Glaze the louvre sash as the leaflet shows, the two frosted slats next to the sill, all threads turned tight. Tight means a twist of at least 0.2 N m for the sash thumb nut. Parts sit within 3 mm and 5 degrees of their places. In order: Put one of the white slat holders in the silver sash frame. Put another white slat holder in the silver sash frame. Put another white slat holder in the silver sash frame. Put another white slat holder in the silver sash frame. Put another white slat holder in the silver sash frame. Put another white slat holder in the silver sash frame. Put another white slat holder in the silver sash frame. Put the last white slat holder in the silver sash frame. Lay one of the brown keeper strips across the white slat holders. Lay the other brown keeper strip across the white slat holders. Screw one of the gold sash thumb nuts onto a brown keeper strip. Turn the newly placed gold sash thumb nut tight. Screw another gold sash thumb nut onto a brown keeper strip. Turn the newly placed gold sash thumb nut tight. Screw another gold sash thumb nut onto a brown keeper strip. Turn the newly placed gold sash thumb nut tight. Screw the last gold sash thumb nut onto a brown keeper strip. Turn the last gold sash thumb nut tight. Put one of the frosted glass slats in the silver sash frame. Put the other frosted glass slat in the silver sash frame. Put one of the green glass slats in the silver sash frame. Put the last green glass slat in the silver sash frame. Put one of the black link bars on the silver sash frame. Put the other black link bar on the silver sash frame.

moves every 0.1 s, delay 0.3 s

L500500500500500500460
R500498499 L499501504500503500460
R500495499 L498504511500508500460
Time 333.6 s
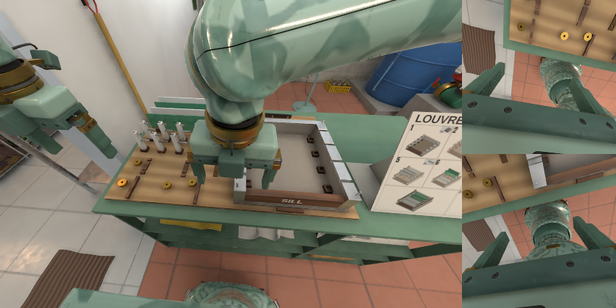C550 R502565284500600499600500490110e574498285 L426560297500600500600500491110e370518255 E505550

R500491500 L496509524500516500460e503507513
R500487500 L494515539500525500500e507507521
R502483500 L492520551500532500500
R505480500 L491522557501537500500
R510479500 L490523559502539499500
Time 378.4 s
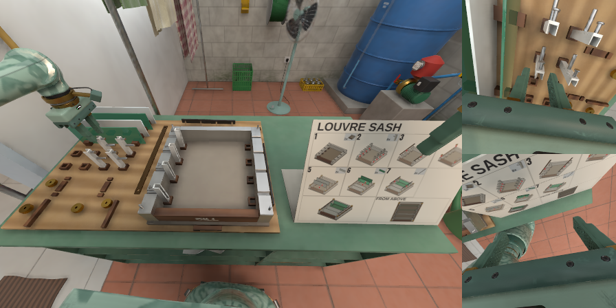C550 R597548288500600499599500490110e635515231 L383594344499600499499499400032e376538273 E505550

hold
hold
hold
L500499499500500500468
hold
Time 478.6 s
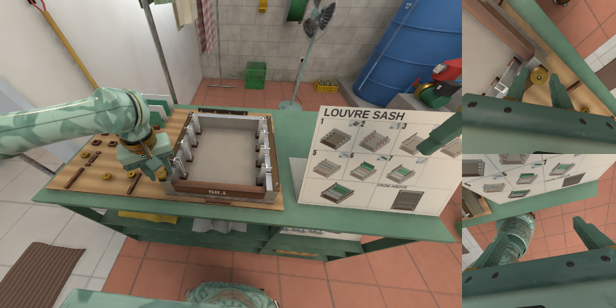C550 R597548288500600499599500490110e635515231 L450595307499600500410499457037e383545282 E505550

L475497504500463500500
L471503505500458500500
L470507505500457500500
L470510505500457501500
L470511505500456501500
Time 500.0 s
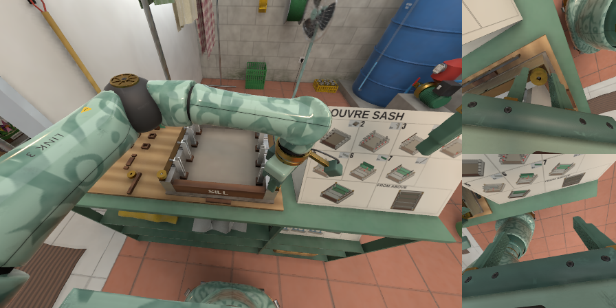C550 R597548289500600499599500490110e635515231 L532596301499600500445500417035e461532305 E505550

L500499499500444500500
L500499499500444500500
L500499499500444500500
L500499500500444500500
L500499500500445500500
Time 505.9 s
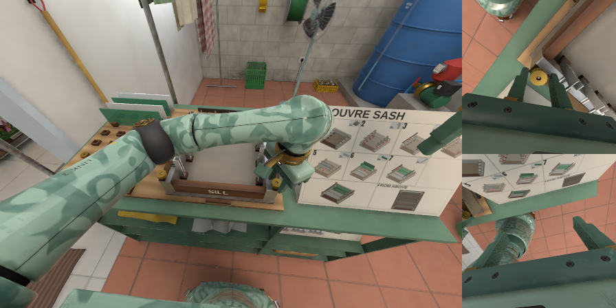C550 R597548288500600499599500490110e635515231 L532596300500600501440499580035e461553303 E505550

L500499500500443500500
L499499499500443500500
L499499500500442500500
L500500500499442500500
L500500499499443500500
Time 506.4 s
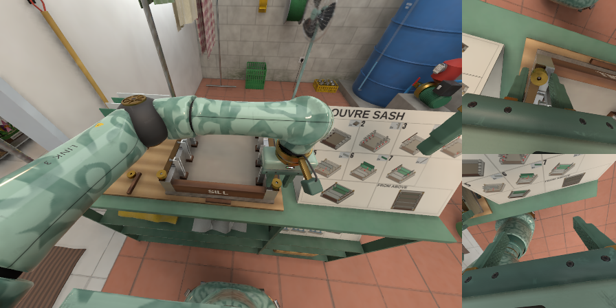C550 R597548288500600499599500490110e635515231 L532596300499600501401500483035e461542305 E505550

L500499499500443500500
L500499499500443500500e502482499
L500499499500443500500
L500499500500442500500
L500499499500442500500
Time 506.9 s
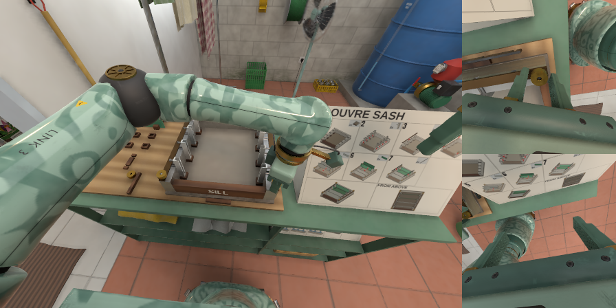C550 R597548288500600499599500490110e635515231 L532596300499600500460500408035e461532304 E505550

L500499499500443500500
L500499500499443500500
L500499500499443500500
L500499499500443500500
L500499499500443500500
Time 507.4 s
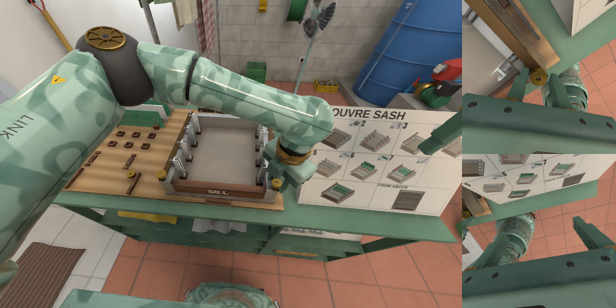C550 R597548288500600499599500490110e635515231 L532596300499600499571500430035e464519302 E505550

L500499500500442499500
L499500500500453500500e505486494
L499500500500477500500
hold
L500499499500500500500
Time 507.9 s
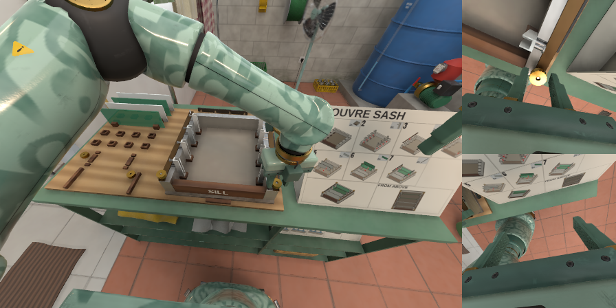C550 R597548288500600499599500490110e635515231 L532596300501600499598500519035e467510298 E505550

L500499499
hold
L499500500500500500465
hold
hold
hold
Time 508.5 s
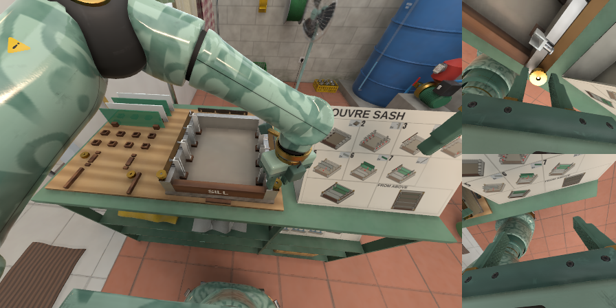C550 R597548288500600499599500490110e635515231 L532596300501600499595500531035e468508297 E505550

L500500499500511500500
L500500499500534500500
L500500499500551500500
L500500499500557500500
L500500499500557500500
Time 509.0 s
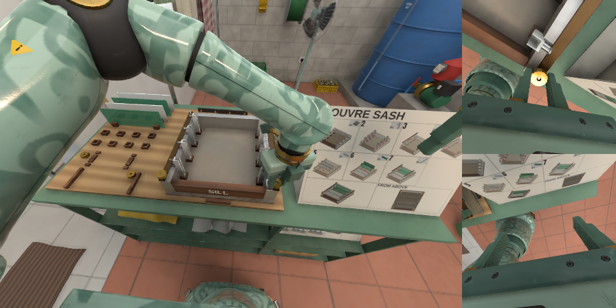C550 R597548288500600499599500490110e635515231 L532596300500600499600500508026e466511298 E505550

L500500499500557500500
L500500499500557500500
L499500499499557500500
L499500499499557500500
L499500500500557500500
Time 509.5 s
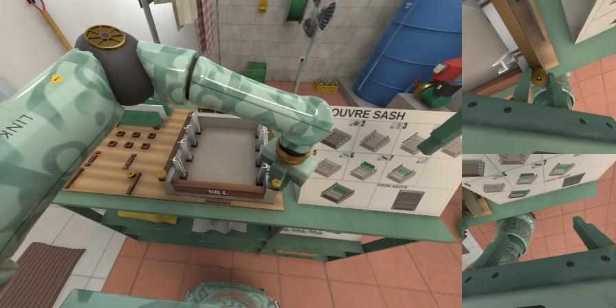C550 R597548288500600499599500490110e635515231 L532596300499600500554500416025e463523303 E505550

L499500500500557500500
L499500500500557500500
L499500500500556500500
L499500500500556500500
L499500500500557500500
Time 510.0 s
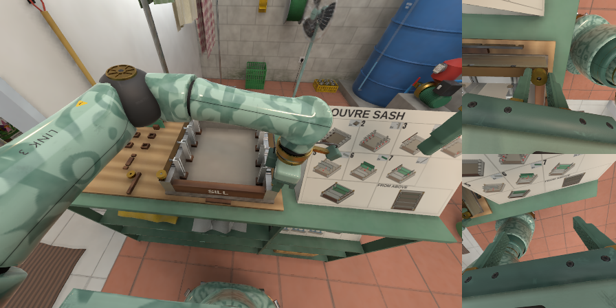C550 R597548288500600499599500490110e635515231 L532596300499600500451500413025e461535305 E505550

L500500500500557500500
L500500500500557500500
L500500500500557500500
L499500500500557499500e500523496
L499500500500556499500
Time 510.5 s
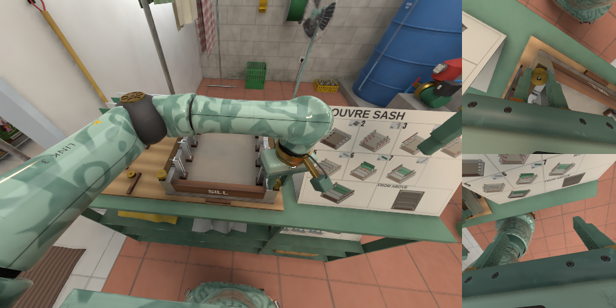C550 R597548288500600499599500490110e635515231 L532596300499600501400499502025e461545304 E505550

L499500500500557500500
L500500500500557500500
L500500500500557500500e504522493
L500500500500556499500
L500500500500545499500
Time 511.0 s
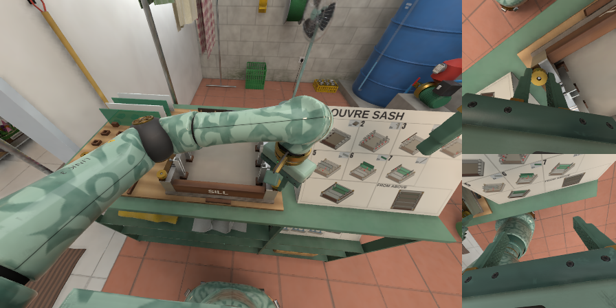C550 R597548288500600499599500490110e635515231 L532596301500600501446500584024e461554303 E505550

L500500500500523500500
L500500500500507500500e499499501
hold
hold
hold
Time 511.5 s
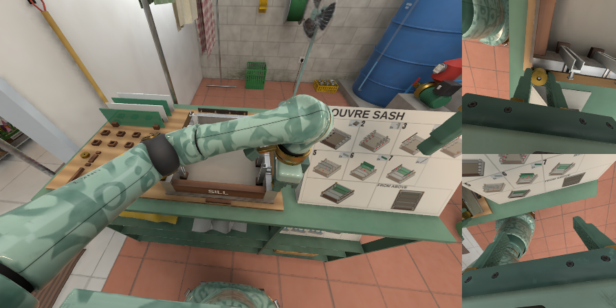C550 R597548288500600500599500490110e635515231 L532596300501600500518500598024e463562300 E505550

L500500500500500500500
hold
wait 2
L500500500500499500511
hold
hold
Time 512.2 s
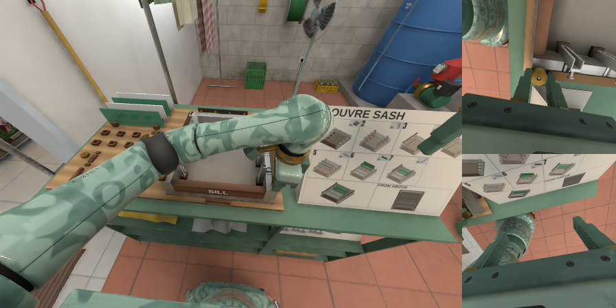C550 R597548288500600499599500490110e635515231 L532596300501600500519500598024e463562300 E505550

hold
L500499498500492500500
L500499499500471500500
L500500500500452500500
L499500500500444500500e496483506
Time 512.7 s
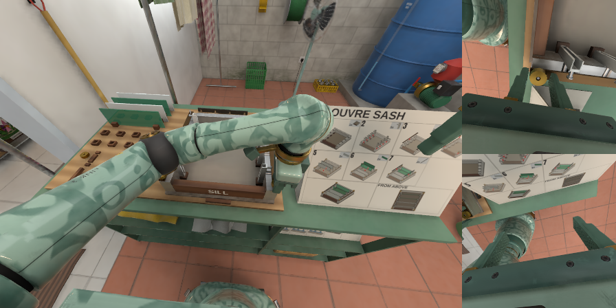C550 R597548288500600499599500490110e635515231 L532596300501600500516500599035e463561300 E505550

L499499499500444500500
L500499499500444500500
L500499500500444500500
L500499500500444500500e499482503
L499499499500444500500
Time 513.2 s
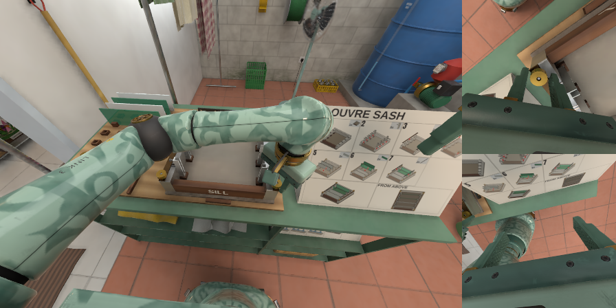C550 R597548288500600499599500490110e635515231 L532596300500600501431499573035e461553303 E505550

L499499499500444500500
L500499500500444500500
L500499500499444500500
L500499499499444500500
L500499500500444500500
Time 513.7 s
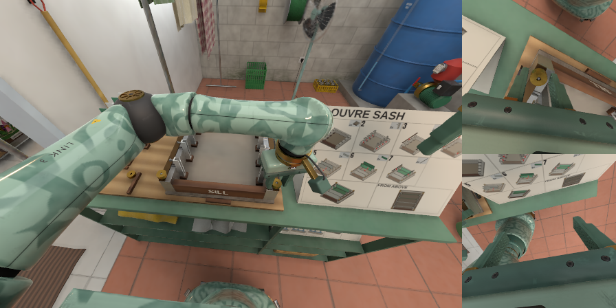C550 R597548288500600499599500490110e635515231 L532596300499600501403500474035e461542305 E505550

L500499500500444500500e502483499
L499500499500444500500
L499500499500443500500
L500499499500444500500
L500499499499444500500
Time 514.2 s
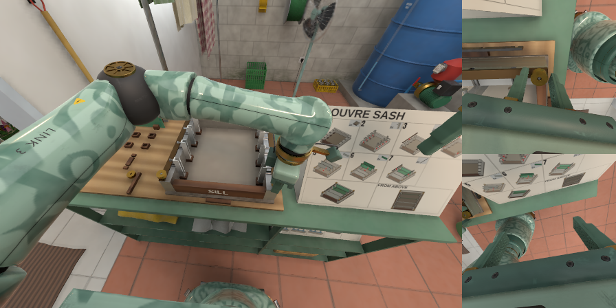C550 R597548288500600499599500490110e635515231 L532596300499600500487500401035e462529304 E505550

L500499500499444500500
L500499500500444500500
L500499499500444500500
L500499499500451500500
L500499500500473500500
